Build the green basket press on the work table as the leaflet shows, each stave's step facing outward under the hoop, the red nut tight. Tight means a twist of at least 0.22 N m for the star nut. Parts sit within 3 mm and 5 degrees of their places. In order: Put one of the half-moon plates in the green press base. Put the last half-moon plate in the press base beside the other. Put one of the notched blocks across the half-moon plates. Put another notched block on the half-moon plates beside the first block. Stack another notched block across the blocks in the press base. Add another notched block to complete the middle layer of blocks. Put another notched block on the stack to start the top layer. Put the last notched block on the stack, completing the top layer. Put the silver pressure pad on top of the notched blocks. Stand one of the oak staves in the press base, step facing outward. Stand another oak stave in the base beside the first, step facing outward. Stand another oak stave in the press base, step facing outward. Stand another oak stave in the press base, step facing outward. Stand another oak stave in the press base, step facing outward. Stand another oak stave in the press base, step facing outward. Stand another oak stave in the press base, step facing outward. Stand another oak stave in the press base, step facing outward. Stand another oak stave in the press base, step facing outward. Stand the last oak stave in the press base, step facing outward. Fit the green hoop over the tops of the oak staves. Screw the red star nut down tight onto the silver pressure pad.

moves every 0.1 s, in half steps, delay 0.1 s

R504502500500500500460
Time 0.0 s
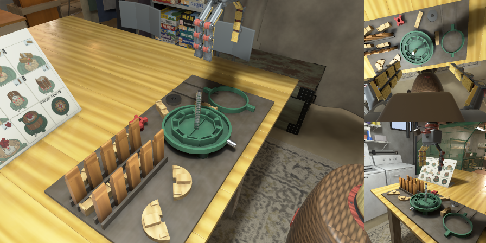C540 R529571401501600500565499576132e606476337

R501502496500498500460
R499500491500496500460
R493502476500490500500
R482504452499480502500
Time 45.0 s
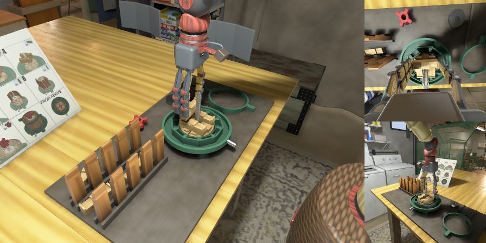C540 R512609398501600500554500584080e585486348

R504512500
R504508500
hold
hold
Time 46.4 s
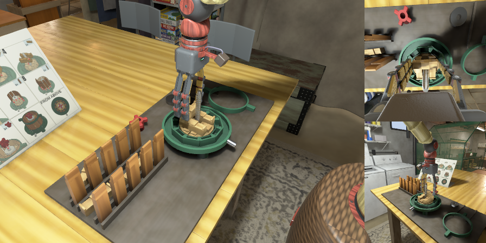C540 R512612398501600500554500584082e584487349

hold
hold
hold
hold
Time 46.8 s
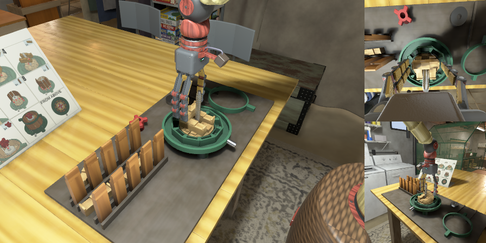C540 R512612398501600500554500584093e584487349

R502492501500500500460
R502478501500498500460
R495458496500492500460
R484448487500482500500
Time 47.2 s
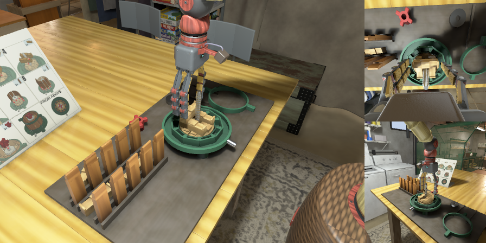C540 R511609398501600500553500585093e585486348

R456458474500462500460
R431478462500440500460
R412496452500424500461
R400502443500414500500
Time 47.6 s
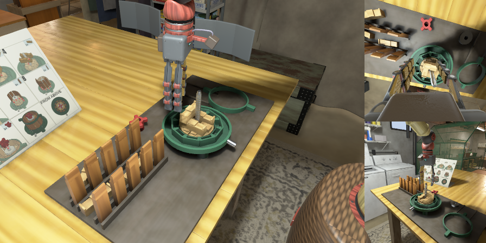C540 R500601391501600500521500598062e583486346

R395500439500408500500
R397498440499406502500
R399500440499408502500
R398500442499408502500
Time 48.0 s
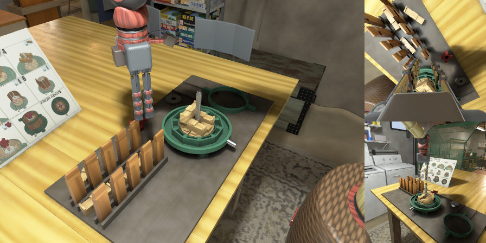C540 R476601378502600501453500588036e568491344

R400502443499410502500
R406502445499414502500
R422504454499428502500
R439506465499444504500
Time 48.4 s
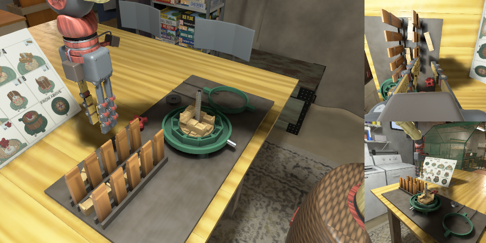C540 R454601366502600501409502541036e553501341

R465524480499464504500
R485544490499482502500
R497556497499494502500
R500550500
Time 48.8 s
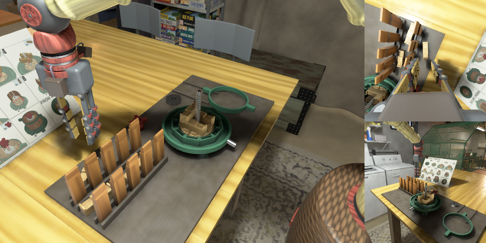C540 R447606362502600501402502519036e545507340

R504534501
R504518500
R504506500
hold
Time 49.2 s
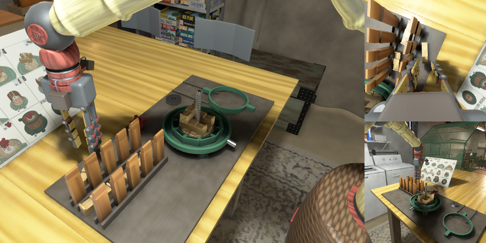C540 R446614362501600501402501519036e543510340

hold
R504504501
R504510501500502500500
R504526500
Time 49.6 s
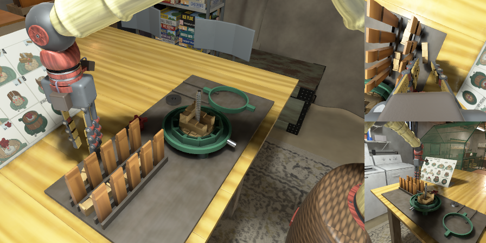C540 R447615362501600501402501519036e543510340

R504540500
R504552500
R504558501
R504554500
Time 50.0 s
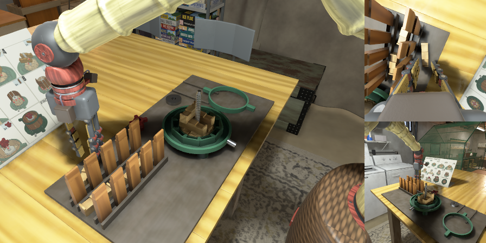C540 R447624362501600501402501520036e541512341

R504542500499502502478
R503524499
R504512500
hold
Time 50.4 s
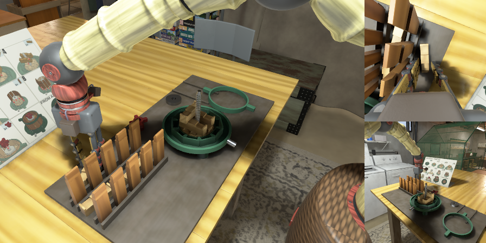C540 R447631362501600500402501520036e539516341

hold
hold
hold
hold
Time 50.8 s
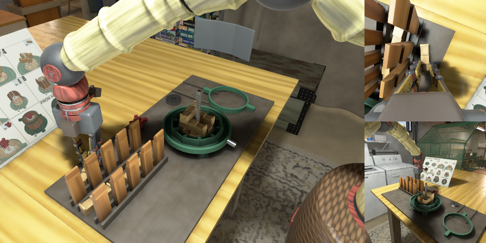C540 R447632362501600500402501520022e539516341

hold
R504494501
R504482501500500500490
R502454501
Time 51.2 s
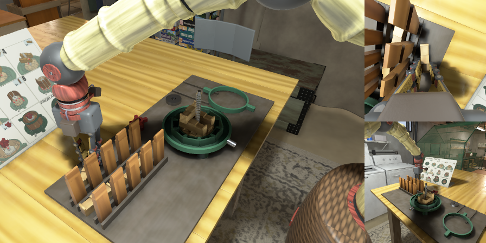C540 R447631362501600500402501520021e539516341

R503428499
R506404500
R512392503
R528384511500502500500
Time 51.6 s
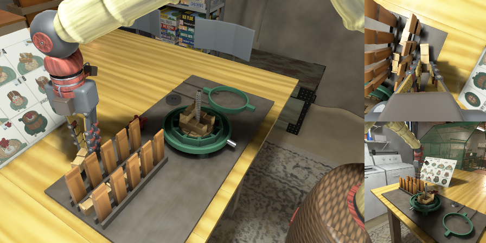C540 R447614362500600501402500520021e543510340

R549386522498506499500
R581398534499510497500
R607414545499514497500
R620444550501516498500
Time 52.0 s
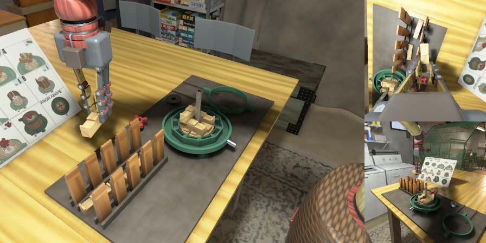C540 R460591367500600500403500526021e556497340

R624472551501516498500
R625494554499516497500
R623500553499518497500
R625504554501518498500
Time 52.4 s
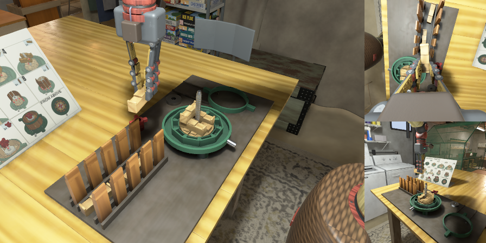C540 R483585377499600500407500536021e577486341

R625502554501516498500
R624502551501516496500
R616502548501516496500
R598508541501512498500
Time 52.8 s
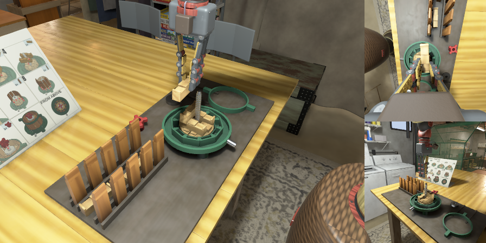C540 R512585390500600500413500549021e594480339

R577516533501510498500
R549540522
R527566513501504498500
R511584504
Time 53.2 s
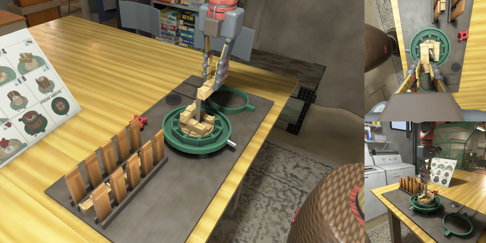C540 R526590396500600500416500554021e602479338

R504586501
R504572500
R504552500
R504530500
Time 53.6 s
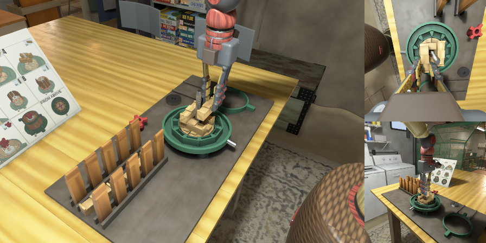C540 R526607396501600500416501555021e596482343

R504514500
R504506500
hold
hold
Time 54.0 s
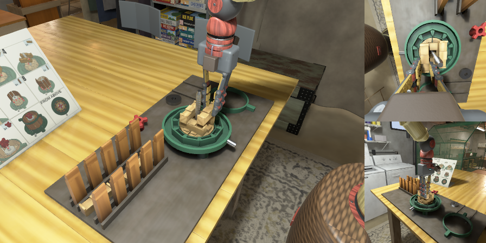C540 R527610396500600500416500555021e595483344

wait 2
R498504499
R493506497
R493512497
R498514499
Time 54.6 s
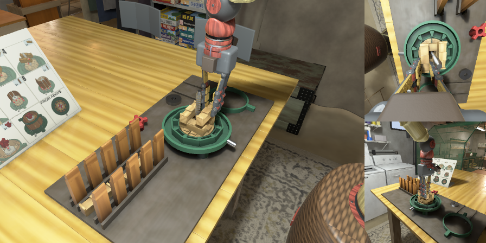C540 R526611396500600500416500555021e594483344

R502512501
R504506501
R504506500
hold
